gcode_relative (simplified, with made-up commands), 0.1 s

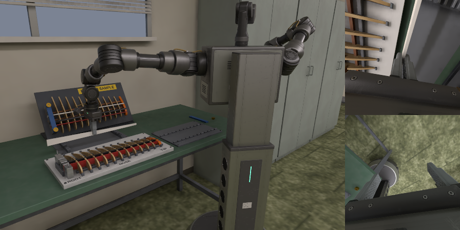R 492 -386 1030, 0 0 -100, 13 -99 0, 110. L 111 740 908, 0 1 -100, 85 52 0, 5. Base. Camera -1174 512 1383, 95 -14 -29, -14 -99 0

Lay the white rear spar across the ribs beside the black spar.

T2 G91 G1 X-18.6 Y-11.7 Z7.1 A0.0 B0.0 C0.0 S0.2
